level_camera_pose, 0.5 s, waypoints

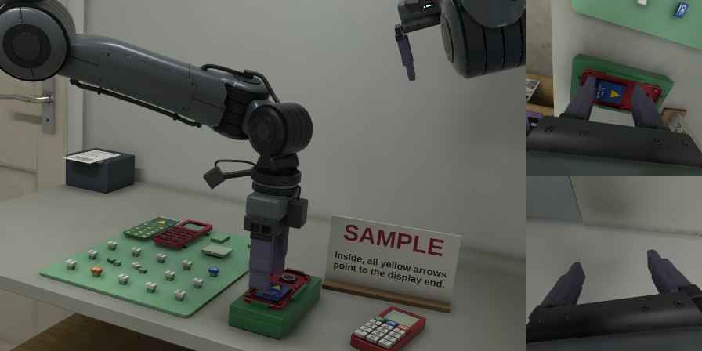R 309 42 1063, 39 91 15, -90 34 28, 94. L 34 344 823, 0 100 0, 34 0 94, 54. Base. Camera 406, 2 24 97, 100 -8 0
R577511516539591515410534528094 L508586456500600500534500594054 B500500500

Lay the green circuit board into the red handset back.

L488586484500600500478500598058
